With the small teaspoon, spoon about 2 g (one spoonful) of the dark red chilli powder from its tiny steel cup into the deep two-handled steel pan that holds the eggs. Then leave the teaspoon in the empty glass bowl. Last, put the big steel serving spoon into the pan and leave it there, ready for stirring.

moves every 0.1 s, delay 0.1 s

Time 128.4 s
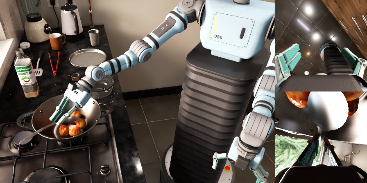C537 R425661419444547432582519446015e504626495 L579668364500600500416500554120e611617414

hold
hold
hold
hold
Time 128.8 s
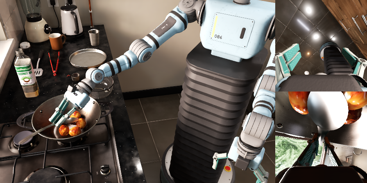C537 R424663420443547433581519445015e504625494 L579668364500600500416500554120e611617414

hold
R500502500
R500503501
R500504500
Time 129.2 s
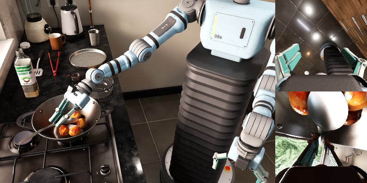C537 R424663420443547433581520445015e504625494 L579668364500600500416500554120e611617414

R500505500
R501505500
R501505501
R500505501
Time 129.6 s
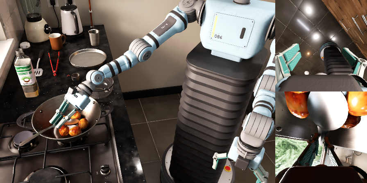C537 R424665420443547433581520445015e504624493 L579668364500600500416500554120e611617414

R500505500
R500505500
R501506500e497484492
R500504500501501499500e497484493
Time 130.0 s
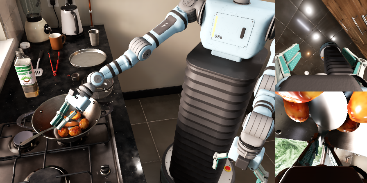C537 R424667420442546433581520444015e503621492 L579667364500600500416500554120e611617414

R500500500500500500500e500501500
R500500500501500499500
hold
hold
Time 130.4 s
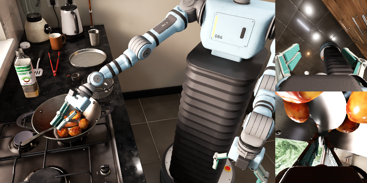C537 R424667420442547433581520444015e503619491 L579668364500600500416500554120e611617414

hold
hold
hold
hold
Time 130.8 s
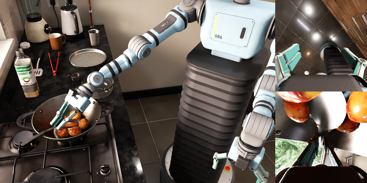C537 R424667420442547433581520444015e503619490 L579668364500600500416500554120e611617414

hold
hold
R500501500499500500521
hold
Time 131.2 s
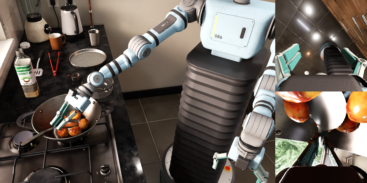C537 R424667420442547433581520444015e503619490 L579668364500600500416500554120e611617414

R500501500500500500500
hold
hold
hold
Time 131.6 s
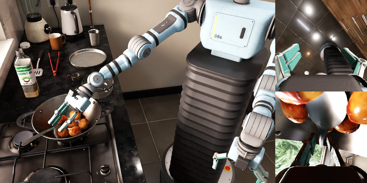C537 R424668420442547433581519444036e503619490 L579668364500600500416500554120e611617414

R501497500500499500500e502509505
R503490503
R506484507
R507483510502499503500
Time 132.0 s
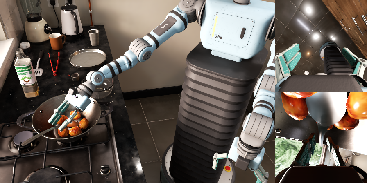C537 R424665420443547433581520445036e504623493 L579668364500600500416500554120e611617414

R507484509504496506500
R506485507507493509500
R506485506509491512500
R506487506511490513500
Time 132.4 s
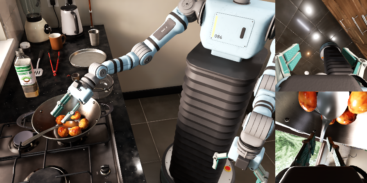C537 R427658424443547433582532452036e506633501 L579667364500600500416500554120e611617414

R506488506511490513500
R505489505511490513500
R505490505512490514500
R505491505512490514500
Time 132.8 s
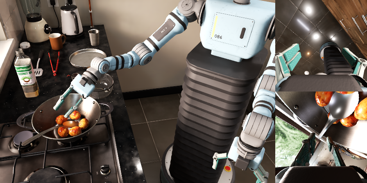C537 R429654426443547433579553470036e506635505 L579668364500600500416500554120e611617414

R505492505511490513500
R505493504511490513500
R505493503511490513500
R504494504512491513500
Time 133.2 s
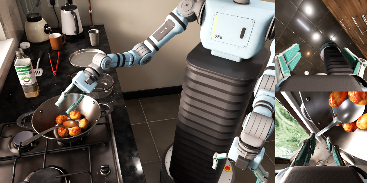C537 R431650428443546432569571490036e506637508 L579668364500600500416500554120e611617414

R504494504512491514500
R504494503511491513500
R504495503511491513500
R504496503511491513500
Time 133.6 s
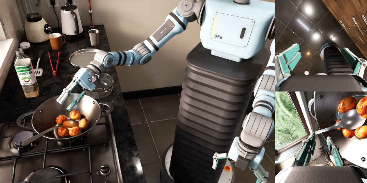C537 R433648430443546432554584511036e506638510 L579668364500600500416500554120e611617414

R504496503512490513500
R504495503512490513500
R504496503511491513500
R504497503511491513500
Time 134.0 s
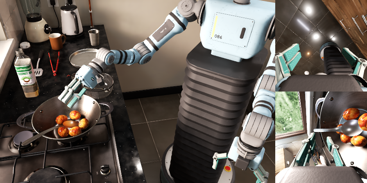C537 R435646431443546432533589532036e506638512 L579668364500600500416500554120e611617414

R504497503511491513500
R504496503511491514500
R503497503511491513500
R503498502512490513500
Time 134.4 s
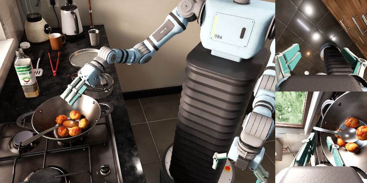C537 R436645432442545432511587549036e506639514 L579668364500600500416500554120e611617414

R503498502512491513500
R504498502511491513500
R504498502511491513500
R504498503511491513500
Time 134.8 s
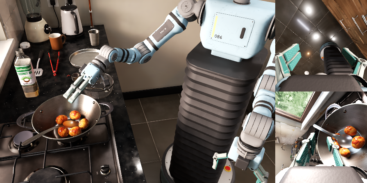C537 R437644433443546432487577562036e506640516 L579668364500600500416500554120e611617414

R503497503512491514500
R503498502512491513500
R503499502512490513500
R503499502511490513500
